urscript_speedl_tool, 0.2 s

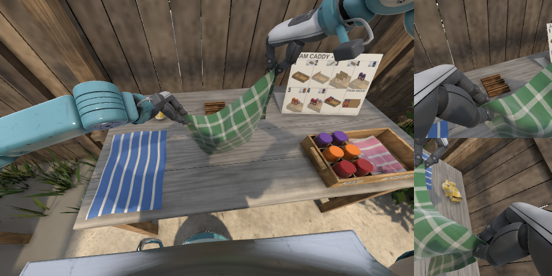R 172 199 365, 13 96 25, -74 -7 67, 0, tips 15 43 123, 22 49 125, 4 45 125. L -66 323 315, 58 81 6, 10 0 -99, 0, tips 14 -41 124, 21 -52 126, 4 -48 124. Base. Camera 1394, 0 80 60, 100 0 0

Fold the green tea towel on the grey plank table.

speedl(in_tool([0.005, -0.040, 0.054, 0.18, 0.29, 0.60]), a=5) # right
rq_move(254) # right
set_thumb([0.000, 0.000, 0.000]) # right
set_index([0.000, 0.000, 0.000]) # right
set_middle([0.000, 0.000, 0.000]) # right
speedl(in_tool([-0.010, 0.011, -0.041, 0.01, -0.36, 0.00]), a=5) # left
rq_move(255) # left
set_thumb([0.000, 0.000, 0.000]) # left
set_index([0.000, 0.000, 0.000]) # left
set_middle([0.000, 0.000, 0.000]) # left
set_base([0.000, 0.000, 0.00])
